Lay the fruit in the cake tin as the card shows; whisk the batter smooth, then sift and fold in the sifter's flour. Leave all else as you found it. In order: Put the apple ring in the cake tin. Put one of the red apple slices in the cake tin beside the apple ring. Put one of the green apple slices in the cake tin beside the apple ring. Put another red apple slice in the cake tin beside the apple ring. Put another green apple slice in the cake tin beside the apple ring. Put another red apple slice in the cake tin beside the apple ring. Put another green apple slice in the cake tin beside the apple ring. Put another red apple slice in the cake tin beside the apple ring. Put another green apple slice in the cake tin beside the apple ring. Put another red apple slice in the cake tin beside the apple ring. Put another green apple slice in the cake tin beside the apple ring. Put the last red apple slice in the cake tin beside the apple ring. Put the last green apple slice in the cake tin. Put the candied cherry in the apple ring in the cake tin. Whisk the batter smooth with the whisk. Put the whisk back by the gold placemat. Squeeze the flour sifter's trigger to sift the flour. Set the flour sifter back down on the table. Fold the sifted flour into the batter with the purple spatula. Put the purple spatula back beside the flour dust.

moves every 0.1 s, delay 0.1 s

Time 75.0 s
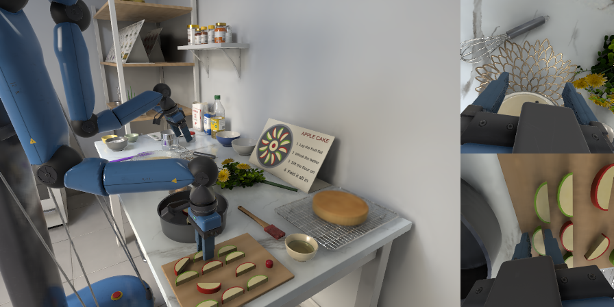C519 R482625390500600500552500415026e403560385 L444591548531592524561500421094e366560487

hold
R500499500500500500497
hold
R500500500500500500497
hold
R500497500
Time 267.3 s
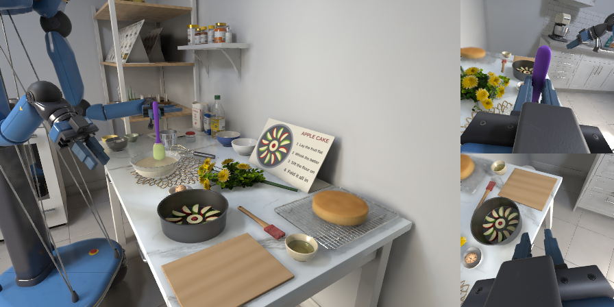C519 R416567404565570469457500410026e313560453 L419560534537509408407500463019e322560564

L500499500
hold
hold
hold
hold
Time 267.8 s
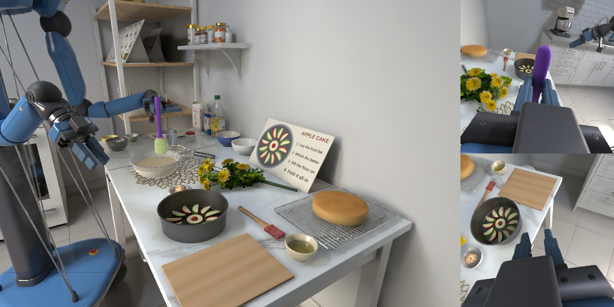C519 R416567404565570469457500410026e313560453 L421557533537512408407500462019e323560564

hold
hold
hold
hold
hold
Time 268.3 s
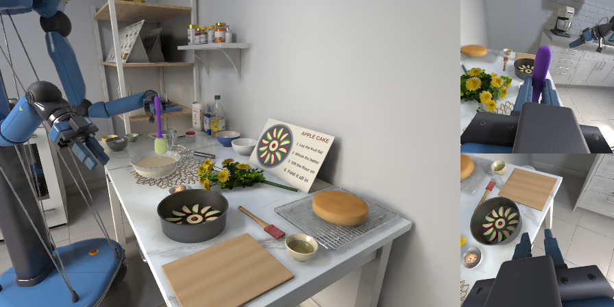C519 R416567404565570469457500410026e313560453 L421557533537512408407500462019e323560564

hold
hold
L490508497508500504500
L482516496514500506500
L486522497510500504500
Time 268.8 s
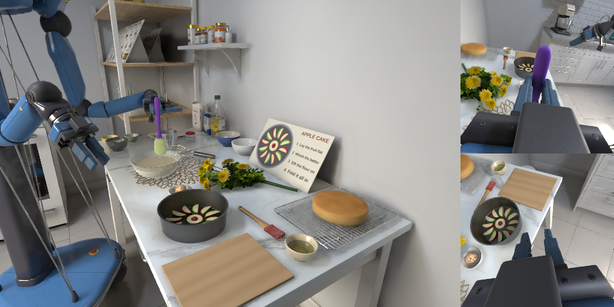C519 R416567404565570469457500410026e313560453 L419559533537517409407500462019e322560563

L495526497
L498528487499500500500
L498526476497500499500
L498515467496500498500
L498503463495499498500
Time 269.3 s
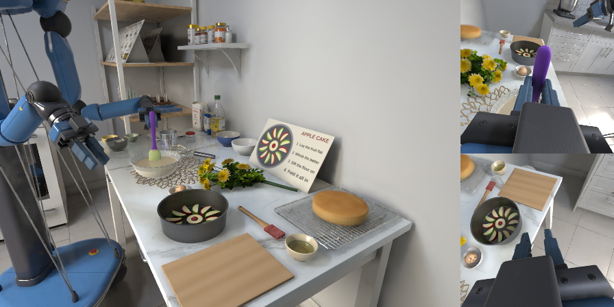C519 R416567404565570469457500410026e313560453 L415572526536524410407500462019e316560562

L500494462495499498500
L503490463494500497500
L506483469495500498500
L508475481495500498500
L507466504489500495500
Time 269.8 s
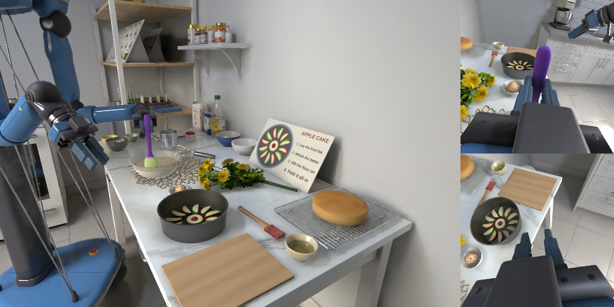C519 R416567404565570469457500410026e313560453 L416570507538514408408500462019e314560561

L505466525482500493500
L504494532481500492500
L502522527485500493500
L499522514491500497500
L496508503
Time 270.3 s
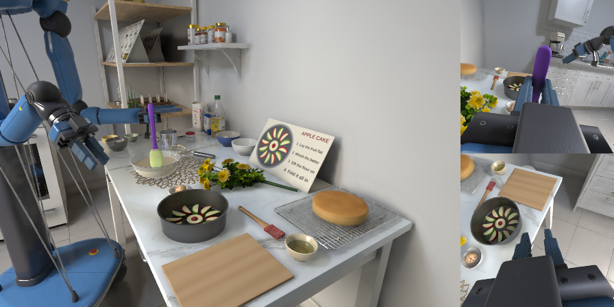C519 R416567404565570469457500410026e313560453 L419564516537485408407500462019e318560561

L495501499
hold
L503502502
L509504506
L514501508501500500500
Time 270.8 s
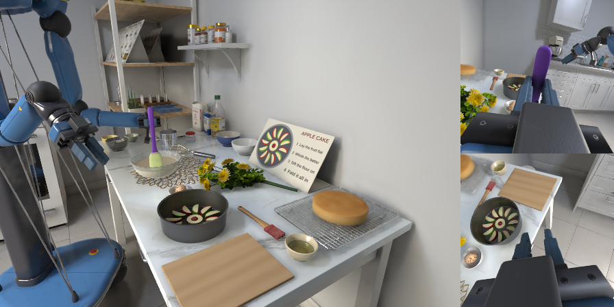C519 R416567404565570469457500410026e313560453 L418566517537483409407499462019e318560562

L513494507
L501479501
L488469495
L488477494
L495491497
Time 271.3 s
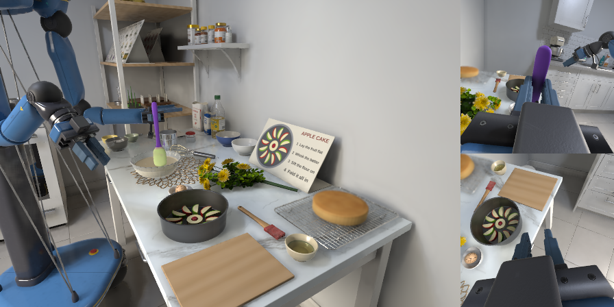C519 R416567404565570469457500410026e313560453 L420559519537484409407500462019e319560562

hold
L501500501
hold
hold
hold
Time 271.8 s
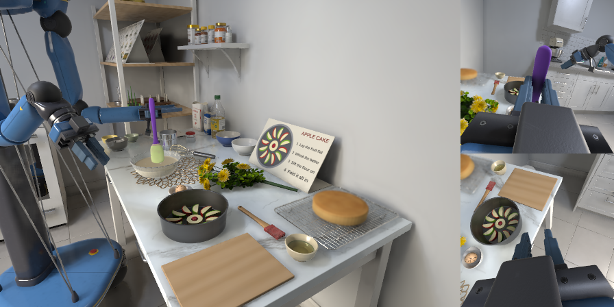C519 R416567404565570469457500410026e313560453 L419557519537484409407500462019e318560562

hold
L500500500
hold
hold
L495516498
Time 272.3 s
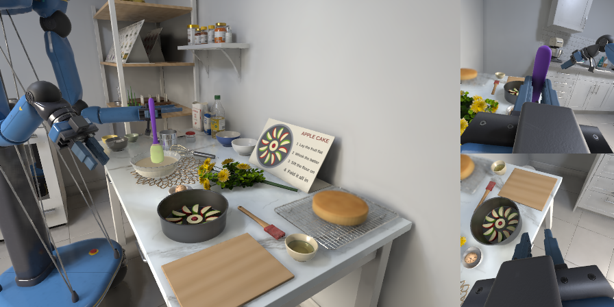C519 R416567404565570469457500410026e313560453 L419557519537484409407500462019e318560562

L490532497
L495534505
L503527515502500501500
L505516522503500501500
L503507525504500501500
